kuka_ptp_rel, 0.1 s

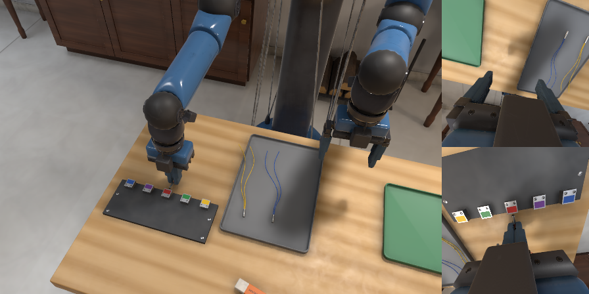R joints 8 24 62 0 -85 -3, 568 -284 23, 0 0 -100, -9 -100 0, 5. L joints -15 16 94 0 -110 15, 510 97 136, 0 0 -100, 0 -100 0, 94. Torso joints 782. Camera 1044 -62 743, -63 -14 -76, -21 98 0

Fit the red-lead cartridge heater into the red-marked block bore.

R: PTP_REL {A1 -0.04, A2 0.13, A3 -0.40, A4 -0.01, A5 0.27, A6 0.04}
R: GRIP(0.0)
